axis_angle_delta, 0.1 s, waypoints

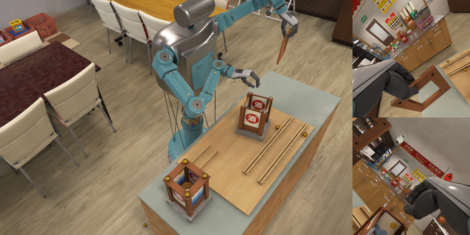R 448 47 1122, 65 17 -74, 71 20 67, 10, tips 16 36 122, 21 59 124, 4 63 124. L 441 360 1270, 0 0 -100, -98 -20 0, 4, tips 14 -36 124, 21 -55 125, 4 -55 125. Base. Camera 971 -1005 2101, -52 45 -73, 73 68 -10

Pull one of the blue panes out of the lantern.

right position: -0.3 -1.0 -0.9; rotation: -0.23 0.97 0.00 8.9; gripper: 2.3; thumb: 0.0 -0.8 0.2; index: 0.0 0.7 0.2; middle: 0.0 0.1 0.1
left position: 0.0 -0.1 0.1; gripper: 0.0; thumb: 0.5 -2.5 -1.1; index: -0.1 1.6 -0.7; middle: 0.1 0.9 -0.4
base: 0.0 0.1 0.0
